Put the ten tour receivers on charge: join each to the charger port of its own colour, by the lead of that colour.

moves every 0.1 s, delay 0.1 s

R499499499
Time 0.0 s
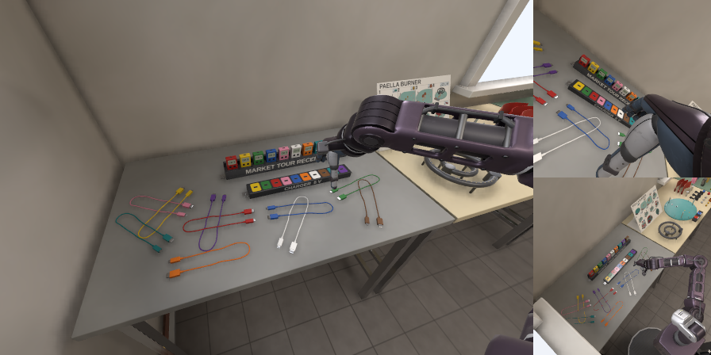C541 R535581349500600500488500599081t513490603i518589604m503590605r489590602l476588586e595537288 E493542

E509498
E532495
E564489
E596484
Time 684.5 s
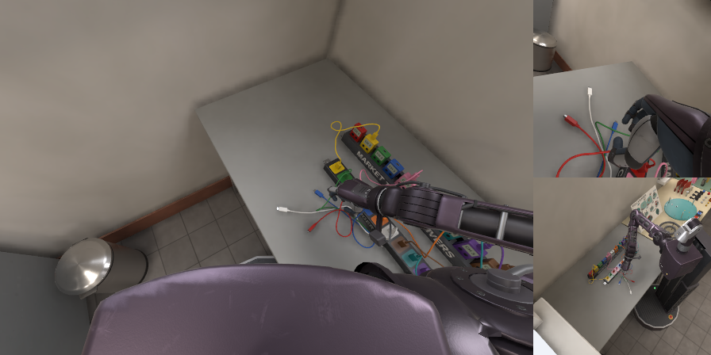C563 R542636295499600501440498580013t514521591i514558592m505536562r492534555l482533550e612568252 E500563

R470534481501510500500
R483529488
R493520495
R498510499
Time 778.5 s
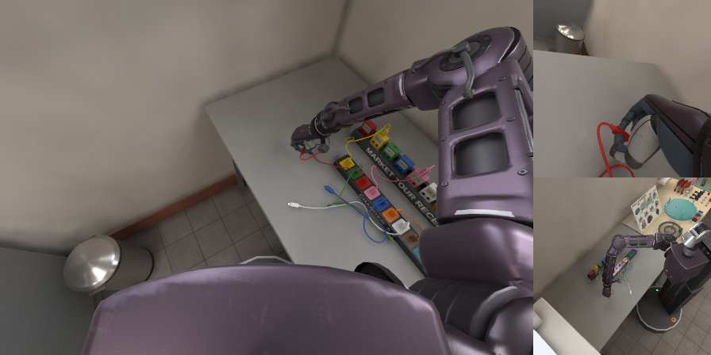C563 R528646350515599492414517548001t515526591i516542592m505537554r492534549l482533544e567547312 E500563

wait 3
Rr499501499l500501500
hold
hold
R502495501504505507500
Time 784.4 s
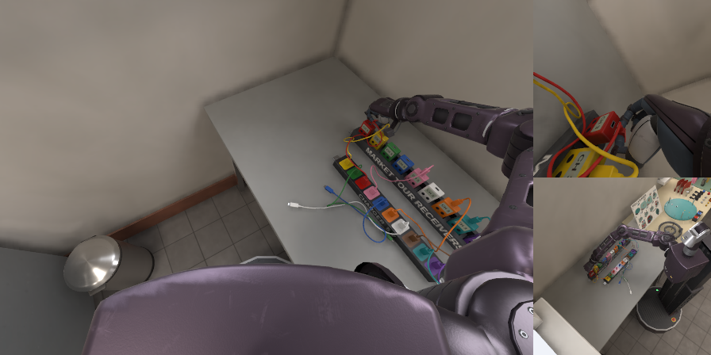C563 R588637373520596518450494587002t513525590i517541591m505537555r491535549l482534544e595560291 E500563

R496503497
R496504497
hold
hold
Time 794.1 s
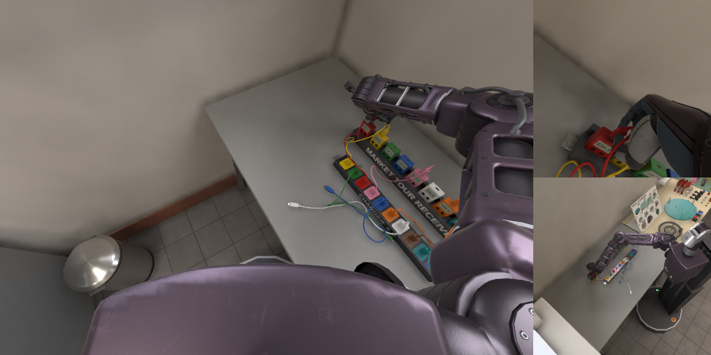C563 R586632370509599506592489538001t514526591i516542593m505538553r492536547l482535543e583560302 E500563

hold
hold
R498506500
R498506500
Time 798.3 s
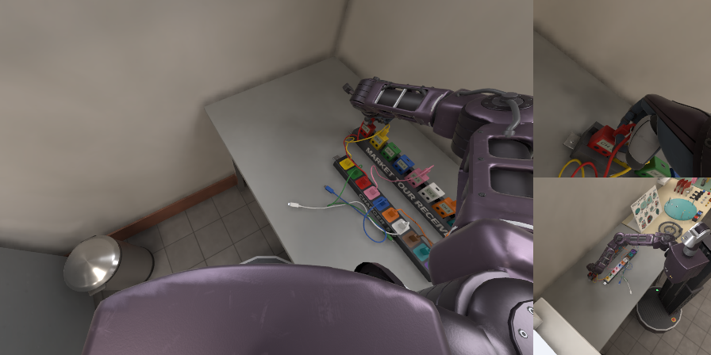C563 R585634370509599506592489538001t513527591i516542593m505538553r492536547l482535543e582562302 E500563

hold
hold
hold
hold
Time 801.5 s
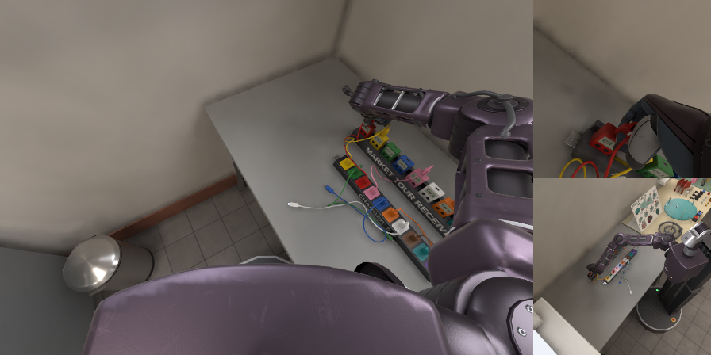C563 R585635370509599506592489538000t513529590i516545592m505538553r492536547l482535543e582563302 E500563

hold
hold
hold
hold
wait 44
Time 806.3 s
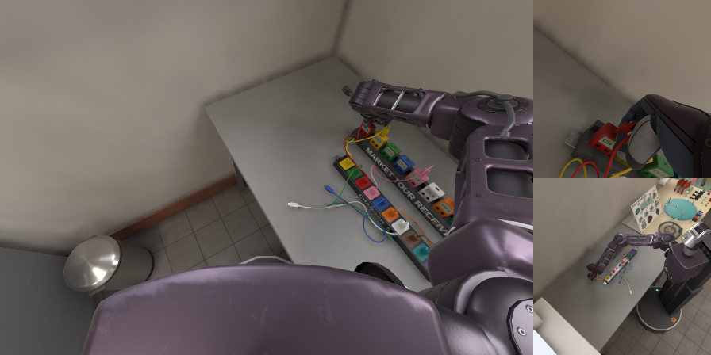C563 R585635370509599506592489538000t513529590i516544592m505538552r492536547l482535543e582563302 E500563

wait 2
R498502500
R498501500t505522485i506475477r500500499
R499499500t505521487i506476480
R499498499t504520488i505477481
R499497499t504519489
Rt504519489i505479482
Rt504519489
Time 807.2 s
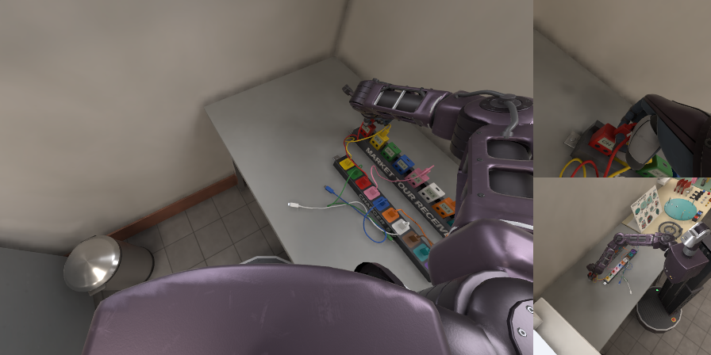C563 R585635370509599506592489538000t513528591i516543593m505538553r492536547l482535543e582562302 E500563

R499498499t504518489i505480482
hold
Ri505481483
hold
R499500499t504516491i504484485m500500501r500500501
R499501499t503507497i502495493m500500502r500499503l501499502
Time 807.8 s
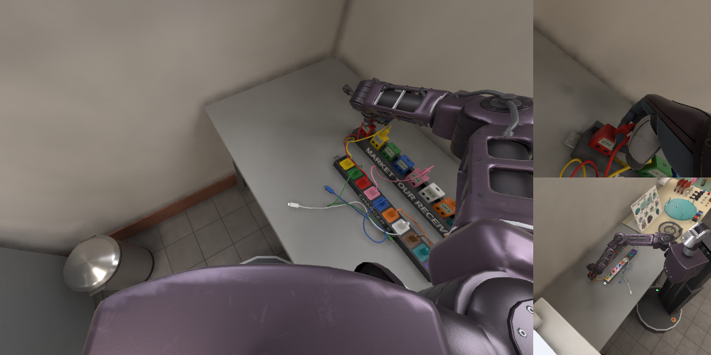C563 R585635370509599506592489538000t513527591i516543593m505538553r492536547l482535543e582562302 E500563

R499502499t502498500i499510498m500500505r500498507l501499504
Rt501493500i497515499m500500507r500499505l501498506
Rt500491501i494516500l500499505
R499499499t500494500i497509500m500500504r500500502l500499504
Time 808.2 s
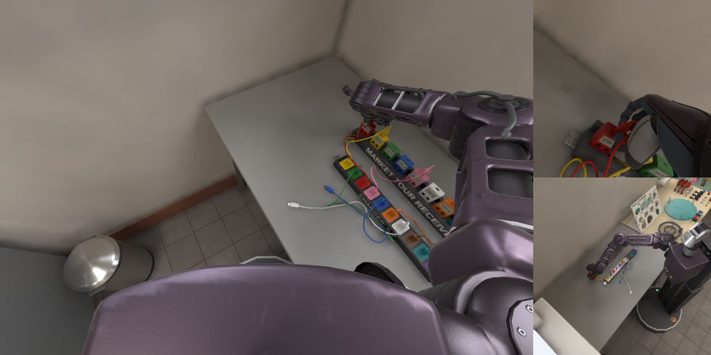C563 R585636370509599506592489538009t514524590i516554591m505538559r492534553l482533548e582563302 E500563

Rt500498500i499502500m500499503l500500503
Rr500500502
Rr500500501
R499498499
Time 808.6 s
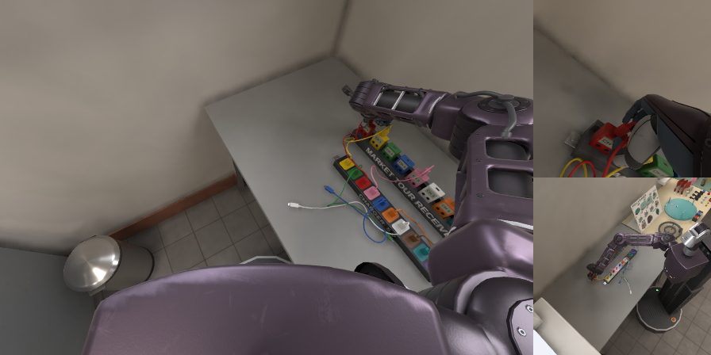C563 R585635370509599506592489538015t514520590i514559591m505537562r492534554l482533551e582562302 E500563

R499497499
R499495499
R499495499
R499494499l500500499
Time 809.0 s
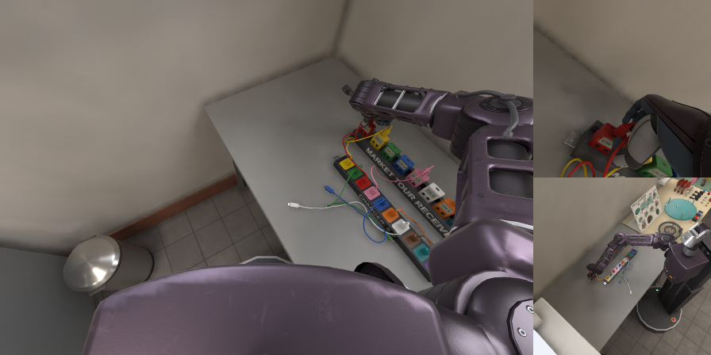C563 R585634370509599506592489538014t514520590i514558592m505537562r492534555l482533551e583562302 E500563

R499488499e503490500
R500478500e505480499
R499466499500500501500e507471499
R495458496498500502500e506462499
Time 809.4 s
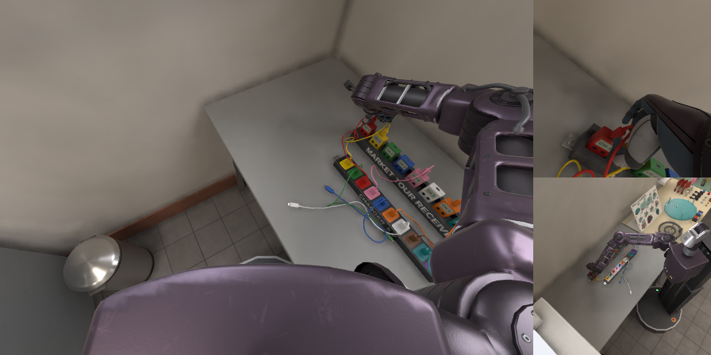C563 R585630370509599506592489538015t514520590i514558592m505537562r492534555l482533550e583558302 E500563

R487456491497500502500
R476460485497500503500t500501500e499459500
R476472485e496466501
R485486491498500501500e496481501
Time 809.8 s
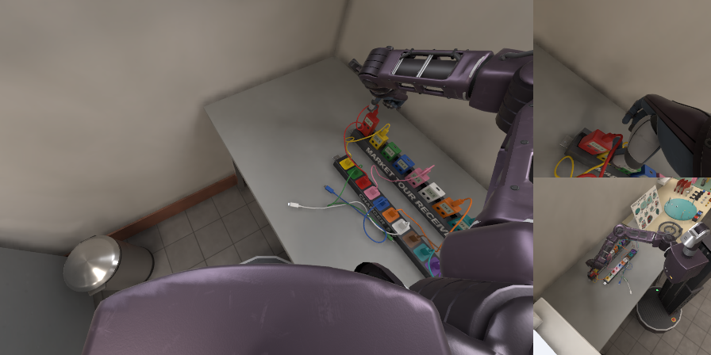C563 R580614367506600504592493539015t514520591i514558592m505537562r492534555l482533550e585543301 E500563

Re498496501
hold
hold
hold
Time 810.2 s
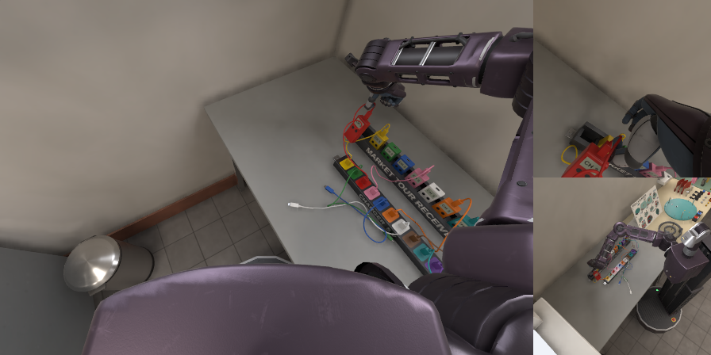C563 R577611365505600502592494539014t514520591i514558592m505537562r492534555l482533550e584539301 E500563

Rt499501500
hold
hold
Rt500500499
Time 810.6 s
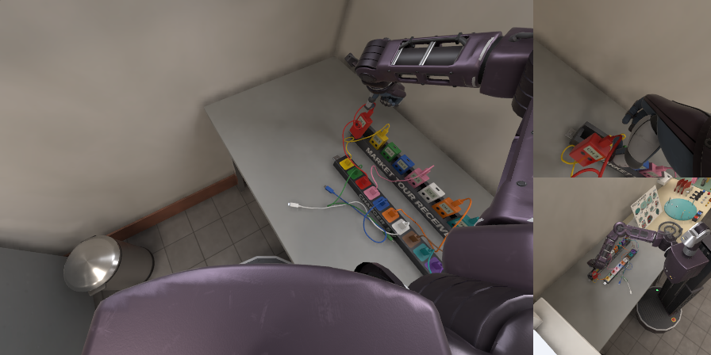C563 R577611365505600502592495539014t514521591i514558592m505537562r492534555l482533550e584539302 E500563

hold
hold
hold
hold
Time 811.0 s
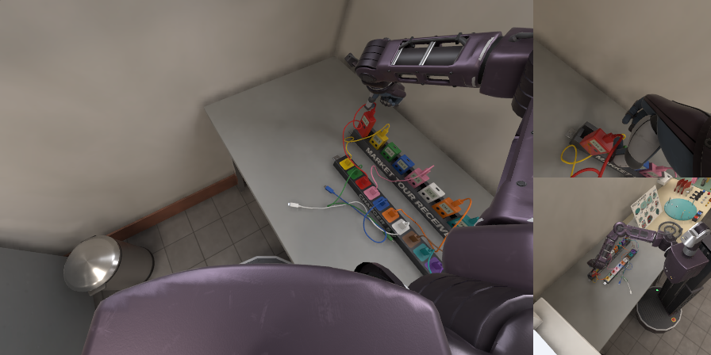C563 R577611365505600502592495539014t514521590i514558592m505537562r492534555l482533550e584539301 E500563

Rt501500500
hold
hold
hold
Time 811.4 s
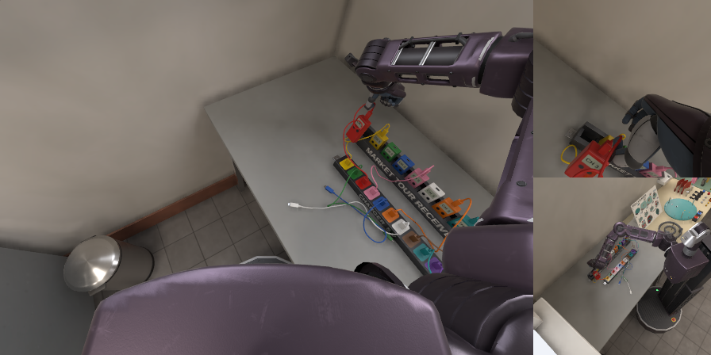C563 R577611365505600502592495539014t514521590i514558592m505537562r492534555l482533550e584539301 E500563

hold
hold
hold
hold
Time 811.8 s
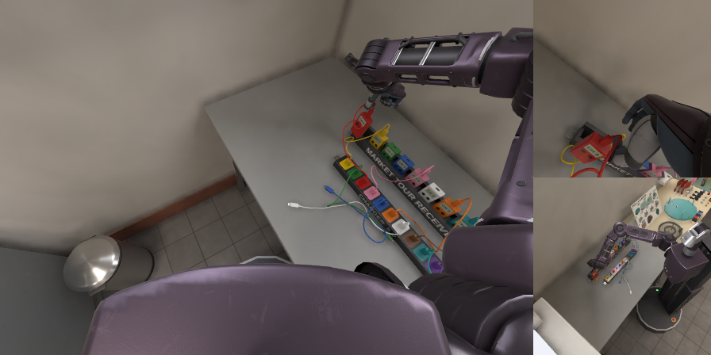C563 R577611365505600502592495539014t514521590i514558592m505537562r492534555l482533550e584539301 E500563

hold
hold
hold
Rt499500500
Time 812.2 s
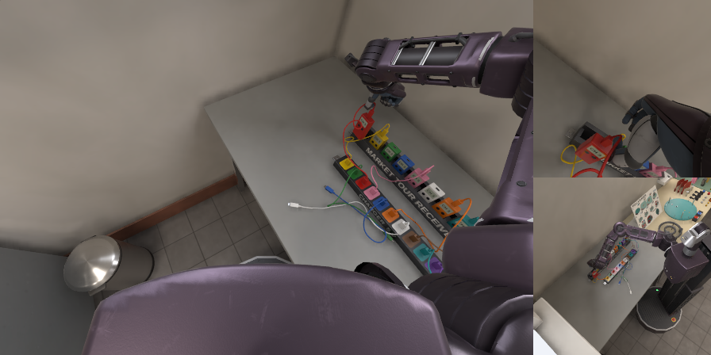C563 R577611365505600502592495539014t514521590i514558592m505537562r492534555l482533550e584539301 E500563

hold
hold
hold
hold
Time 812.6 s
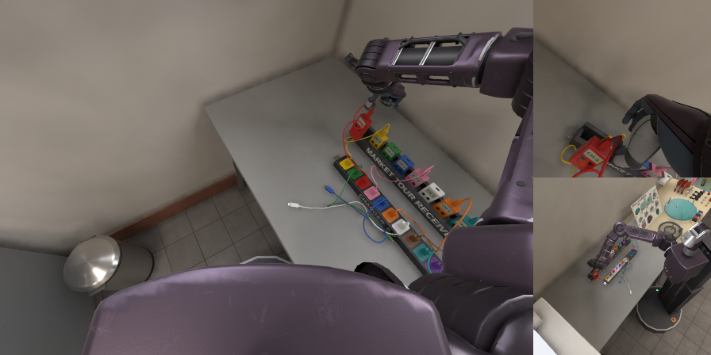C563 R577611365505600502592495539014t514520591i514558592m505537562r492534555l482533550e584539301 E500563

hold
hold
Rt501501499
hold
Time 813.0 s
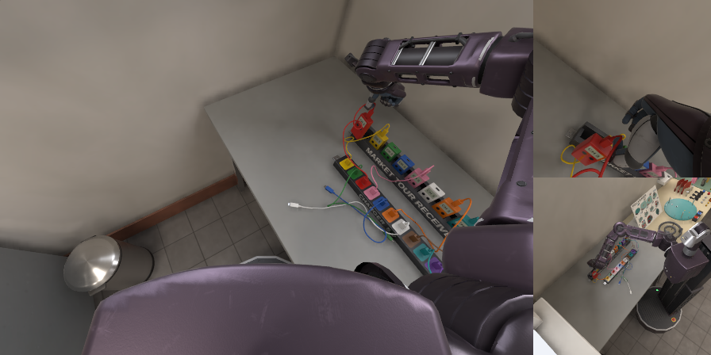C563 R577611365505600502592495539014t514520591i514558592m505537562r492534555l482533550e584539301 E500563

hold
hold
hold
hold
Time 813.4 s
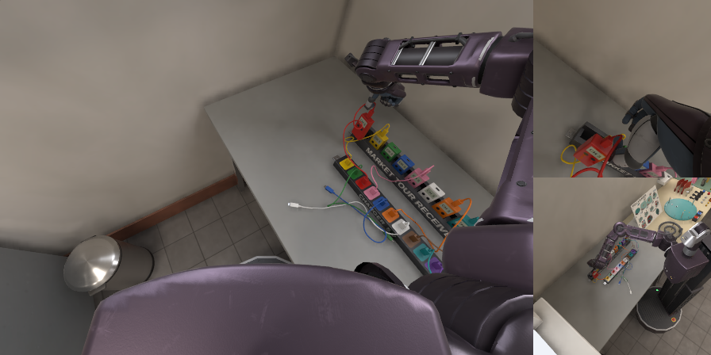C563 R577611365505600502592495539014t514521590i514558592m505537562r492534555l482533550e584539301 E500563

hold
hold
hold
Rt500500501
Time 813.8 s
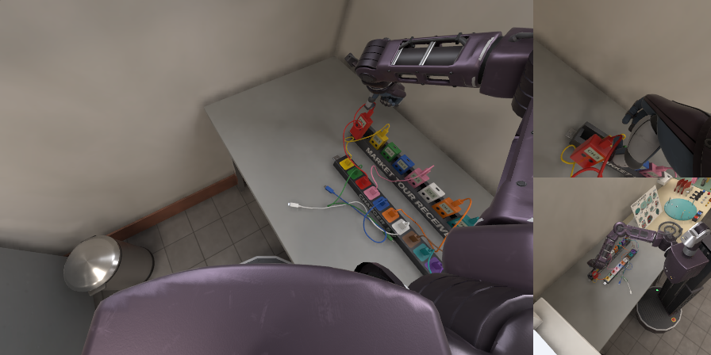C563 R577611365505600502592495539014t514521590i514558592m505537562r492534555l482533550e584539301 E500563

hold
hold
hold
Rt499500499
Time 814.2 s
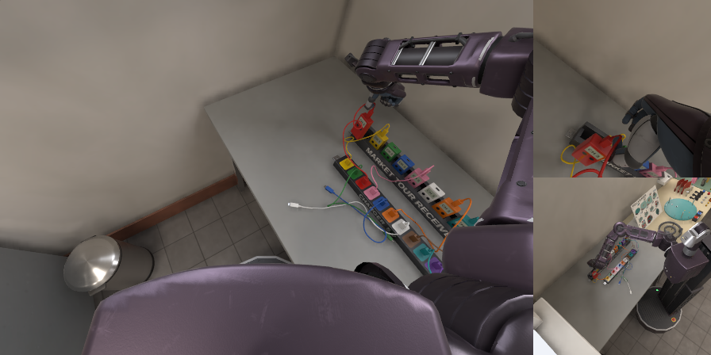C563 R577611365505600502592495539014t514521591i514558592m505537562r492534555l482533550e584539301 E500563

hold
hold
hold
hold
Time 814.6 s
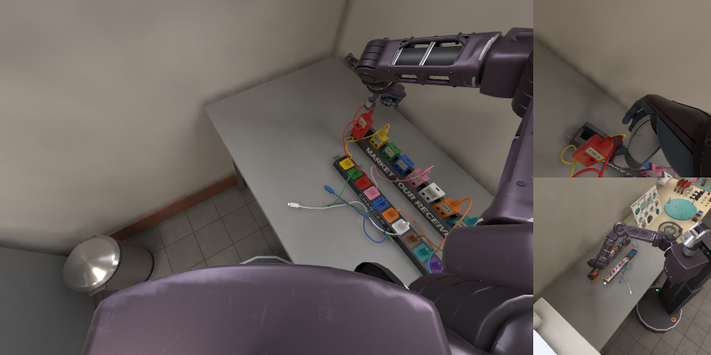C563 R577611365505600502592495539014t514521590i514558592m505537562r492534555l482533550e584539301 E500563

hold
hold
Rt501500500
hold
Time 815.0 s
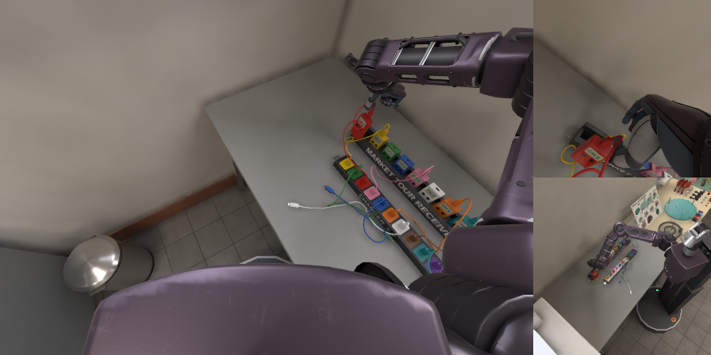C563 R577611365505600502592495539014t514521590i514558592m505537562r492534555l482533550e584539301 E500563

R500498499
hold
R501499500
R502499501
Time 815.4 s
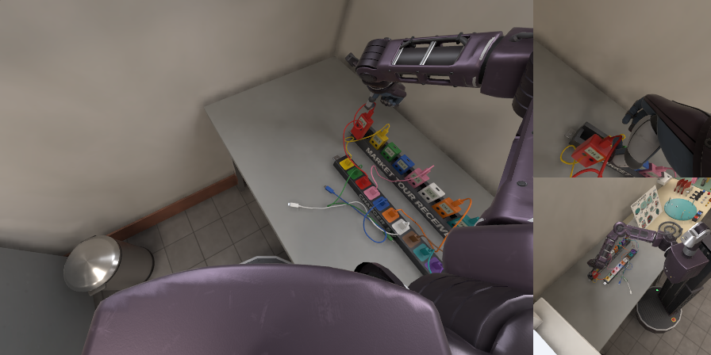C563 R577611365505600502592495539014t514520591i514558592m505537562r492534555l482533550e584539301 E500563

R503499502
R504499502
R505499502
R506499502t500501499
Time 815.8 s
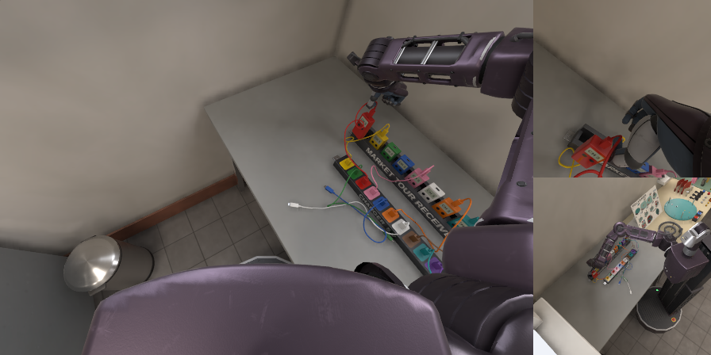C563 R579611366505600502592495539014t514520591i514558592m505537562r492534555l482533550e584539301 E500563

R506499503
R506499503
R506499503
R506500503t499500500
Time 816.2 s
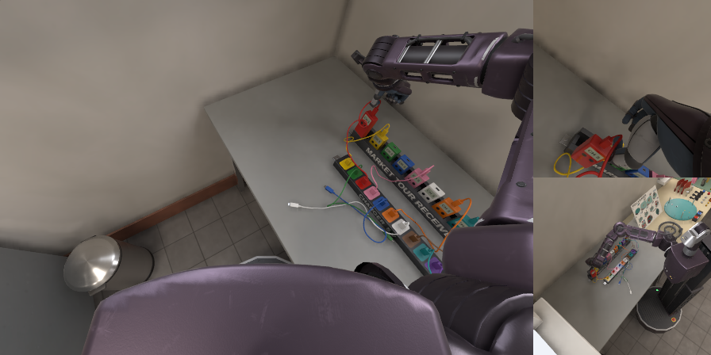C563 R581611367505600502592495539014t514521590i514558592m505537562r492534555l482533550e585540301 E500563

R507501503
R507502503
R506503503
R505503503
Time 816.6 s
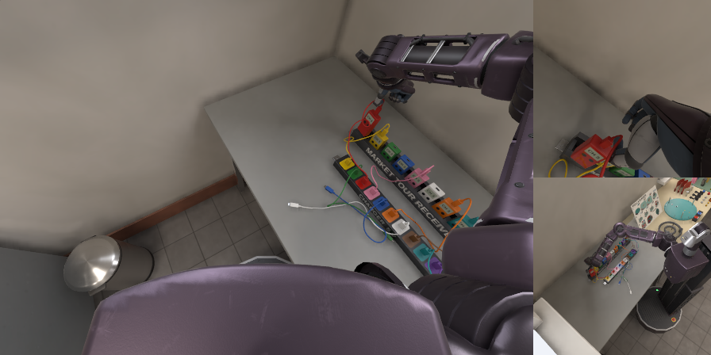C563 R585612369505600502592495539014t514521590i514558592m505537562r492534555l482533550e585541301 E500563

R505504503
R505504502
R504503502t501500500
R503501501
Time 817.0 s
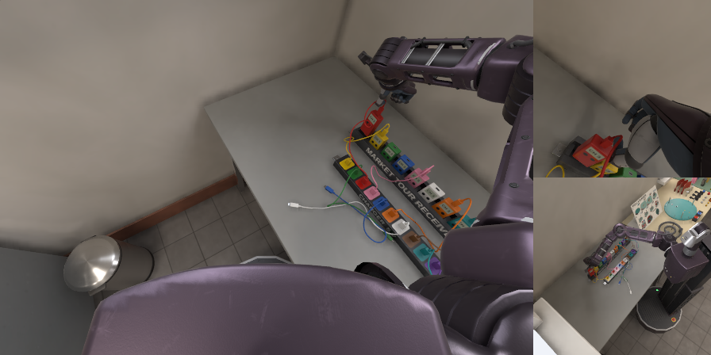C563 R587614370505600502592495539014t514521590i514558592m505537562r492534555l482533550e584543302 E500563

R501500500
R501499500
hold
R499499499
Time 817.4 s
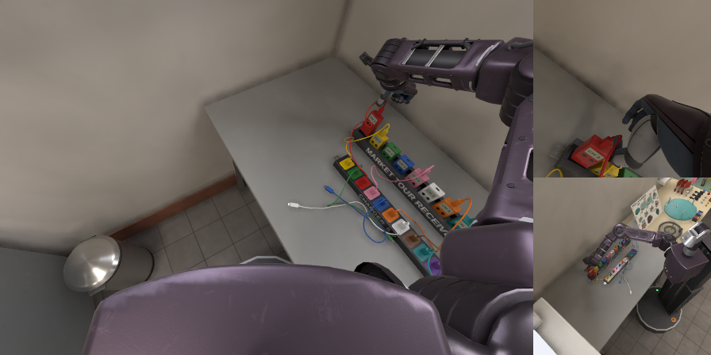C563 R588614371505600502592495539014t514521590i514558592m505537562r492534555l482533550e584543302 E500563

hold
hold
hold
hold
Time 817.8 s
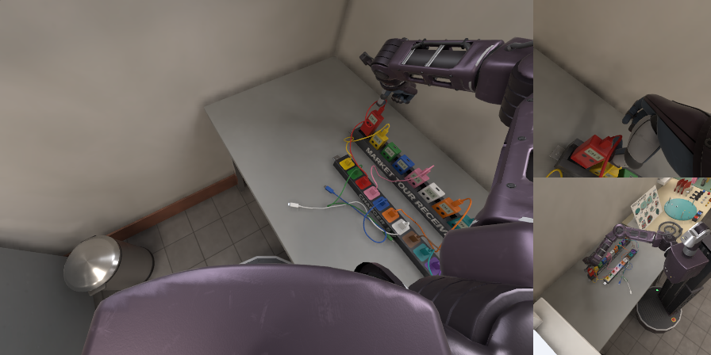C563 R588615371505600502592495539014t514521590i514558592m505537562r492534555l482533550e584543302 E500563

Rt499500500
hold
R500499499
R500499500500499500500
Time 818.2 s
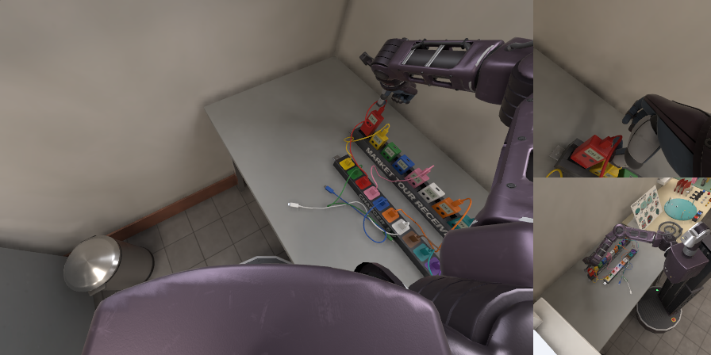C563 R588615371505600502592495539014t514521591i514558592m505537562r492534555l482533550e584543302 E500563

R500499500500497500500
R500499500500496500500
R500500500501497500500
R500500501501497500500t501501500
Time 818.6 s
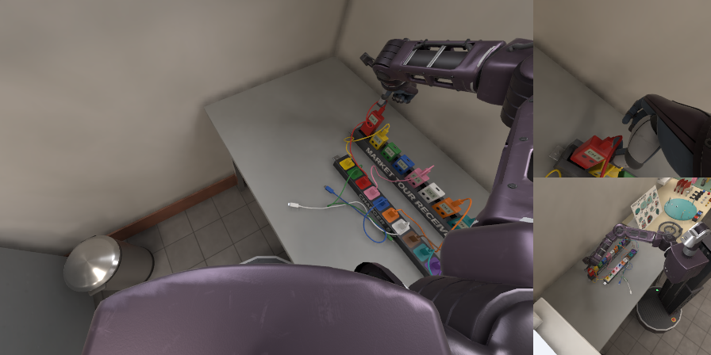C563 R589615371505600502591495542014t514521591i514558592m505537562r492534555l482533550e585543301 E500563

R500501500500497500500
R500502500e499498500
R499503499500499500500
R499502500
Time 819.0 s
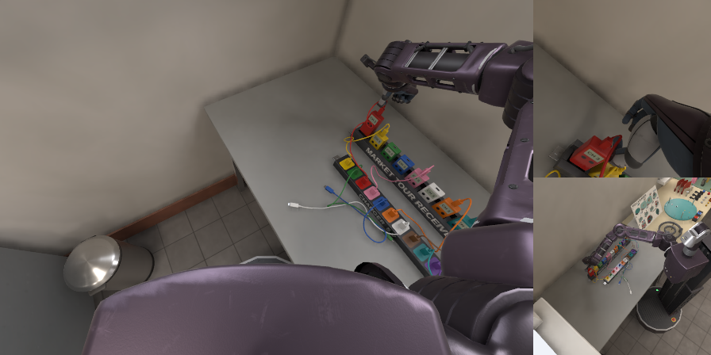C563 R589616372505600502589495545014t514521591i514558592m505537562r492534555l482533550e585543301 E500563

R499502499
R499503499
R499503499
R499502499t500500499
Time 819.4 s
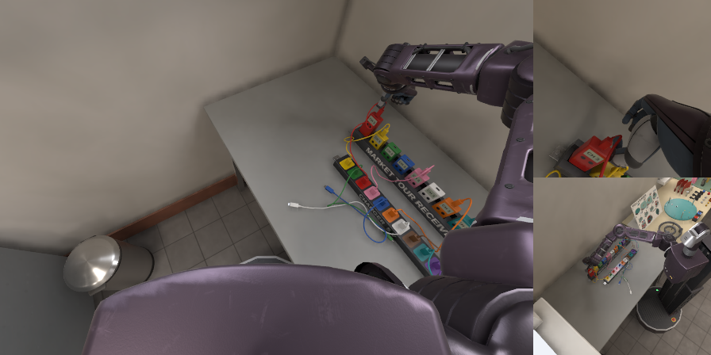C563 R589617372505600502589495545014t514521591i514558592m505537562r492534555l482533550e585544302 E500563

R499502499
hold
R499500499t500499500
hold
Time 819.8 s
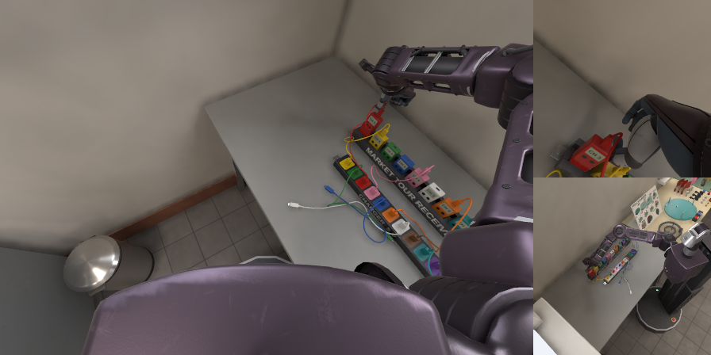C563 R589618372505600502589495545014t514521590i514558592m505537562r492534555l482533550e584544302 E500563

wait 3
R499498499
R499496499
R499495499
R499496499
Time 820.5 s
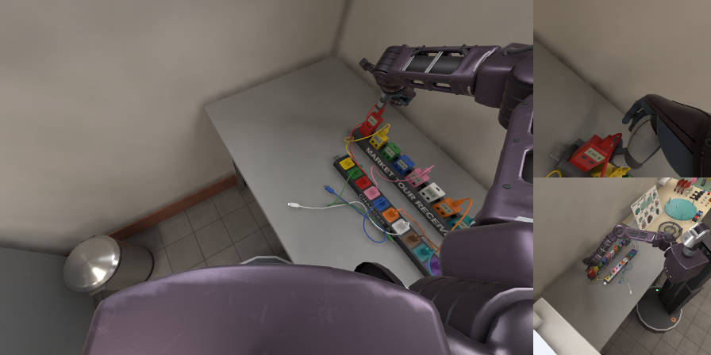C563 R589618372505600502589495545014t514520590i514558592m505537562r492534555l482533550e585544302 E500563

R498496499
R498496499
Rt500501500
R499497499
